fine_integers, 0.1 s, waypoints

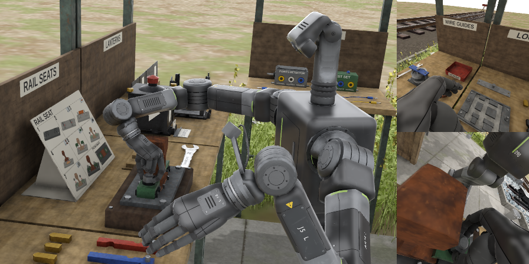R 421 -266 132, 0 0 -100, -90 44 0, 27, tips 15 25 124, 24 66 125, 6 66 125, -9 40 62, -21 40 56. L 418 403 319, 32 -56 -77, -87 -50 0, 96, tips 15 12 123, 21 -106 124, 4 -106 125, -13 -107 122, -28 -104 102. Base. Camera 521 1282 794, -15 -94 -31, -99 13 6
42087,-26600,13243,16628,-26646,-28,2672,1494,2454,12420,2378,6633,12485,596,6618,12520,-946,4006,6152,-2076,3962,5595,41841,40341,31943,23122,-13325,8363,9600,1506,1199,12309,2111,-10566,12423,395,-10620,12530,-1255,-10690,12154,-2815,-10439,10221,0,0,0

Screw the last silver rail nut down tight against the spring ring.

42120,-26562,13305,16627,-26615,-43,1172,1688,4530,11835,2269,5770,12224,559,5640,12125,-951,4010,6016,-2087,3939,5452,41847,40339,31942,23124,-13337,8384,9600,1503,1195,12310,2112,-10563,12425,394,-10616,12531,-1257,-10692,12153,-2816,-10437,10222,15,-46,1
